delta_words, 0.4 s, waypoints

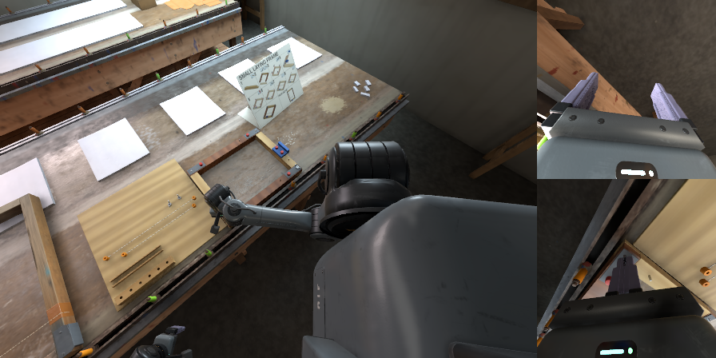R -165 806 275, 0 100 0, -100 0 0, 3. L -316 870 -157, 0 100 0, -12 0 -99, 94. Base. Head -83 60. Camera 1654, 0 87 50, 100 0 0

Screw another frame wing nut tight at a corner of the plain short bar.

R left 1 near 1 cw 17 close 3 L right 0 B500500500
